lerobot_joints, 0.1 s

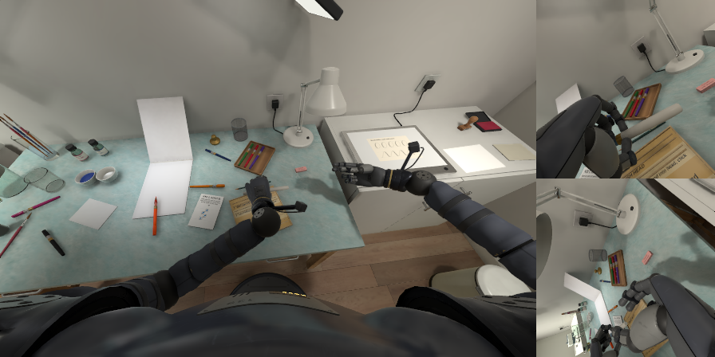R joints 10 64 -30 96 138 -42 43, 491 -238 227, 2 99 11, 71 6 -70, 31, tips 15 24 124, 23 70 125, 6 70 125, -10 40 66, -21 39 60. L joints 11 10 -57 114 -40 -86 67, 457 19 132, 38 3 -92, -90 -21 -38, 2, tips 18 -34 106, 19 -58 108, 7 -44 63, -10 -41 58, -20 -38 54. Torso joints 750. Base. Head 0 55. Camera 122 0 700, 57 0 -82, 0 -100 0
{"right_j1.pos": 10.4, "right_j2.pos": 64.1, "right_j3.pos": -30.1, "right_j4.pos": 96.2, "right_j5.pos": 137.6, "right_j6.pos": -41.7, "right_j7.pos": 43.0, "right_grip.pos": 32, "right_thumb_x.pos": 15.0, "right_thumb_y.pos": 23.7, "right_thumb_z.pos": 124.4, "right_index_x.pos": 23.4, "right_index_y.pos": 69.6, "right_index_z.pos": 125.0, "right_middle_x.pos": 6.1, "right_middle_y.pos": 69.8, "right_middle_z.pos": 125.1, "right_ring_x.pos": -10.3, "right_ring_y.pos": 39.9, "right_ring_z.pos": 65.7, "right_little_x.pos": -21.3, "right_little_y.pos": 38.7, "right_little_z.pos": 59.6, "left_j1.pos": 10.7, "left_j2.pos": 9.8, "left_j3.pos": -57.2, "left_j4.pos": 113.9, "left_j5.pos": -40.0, "left_j6.pos": -86.4, "left_j7.pos": 66.7, "left_grip.pos": 2, "left_thumb_x.pos": 17.9, "left_thumb_y.pos": -34.0, "left_thumb_z.pos": 105.7, "left_index_x.pos": 19.3, "left_index_y.pos": -57.8, "left_index_z.pos": 107.8, "left_middle_x.pos": 6.8, "left_middle_y.pos": -44.0, "left_middle_z.pos": 63.1, "left_ring_x.pos": -9.5, "left_ring_y.pos": -41.3, "left_ring_z.pos": 57.5, "left_little_x.pos": -20.5, "left_little_y.pos": -38.0, "left_little_z.pos": 54.1, "t1.pos": 750.1, "forward.pos": 0.0, "left.pos": 0.0, "turn_left.pos": 0.0, "pan.pos": 0.0, "tilt.pos": 55.4}

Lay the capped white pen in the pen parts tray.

{"right_j1.pos": 10.4, "right_j2.pos": 64.0, "right_j3.pos": -30.1, "right_j4.pos": 96.3, "right_j5.pos": 137.6, "right_j6.pos": -41.6, "right_j7.pos": 43.1, "right_grip.pos": 32, "right_thumb_x.pos": 15.4, "right_thumb_y.pos": 23.6, "right_thumb_z.pos": 123.9, "right_index_x.pos": 23.3, "right_index_y.pos": 69.5, "right_index_z.pos": 125.0, "right_middle_x.pos": 6.1, "right_middle_y.pos": 69.7, "right_middle_z.pos": 125.1, "right_ring_x.pos": -10.4, "right_ring_y.pos": 40.0, "right_ring_z.pos": 65.9, "right_little_x.pos": -21.0, "right_little_y.pos": 38.4, "right_little_z.pos": 59.1, "left_j1.pos": 7.6, "left_j2.pos": 10.7, "left_j3.pos": -54.0, "left_j4.pos": 114.4, "left_j5.pos": -35.3, "left_j6.pos": -87.5, "left_j7.pos": 70.8, "left_grip.pos": 0, "left_thumb_x.pos": 18.7, "left_thumb_y.pos": -41.2, "left_thumb_z.pos": 102.4, "left_index_x.pos": 20.5, "left_index_y.pos": -49.0, "left_index_z.pos": 103.8, "left_middle_x.pos": 6.7, "left_middle_y.pos": -44.0, "left_middle_z.pos": 63.0, "left_ring_x.pos": -9.7, "left_ring_y.pos": -41.4, "left_ring_z.pos": 57.6, "left_little_x.pos": -20.2, "left_little_y.pos": -38.7, "left_little_z.pos": 54.2, "t1.pos": 749.4, "forward.pos": 0.0, "left.pos": 0.0, "turn_left.pos": 0.0, "pan.pos": 0.1, "tilt.pos": 55.4}
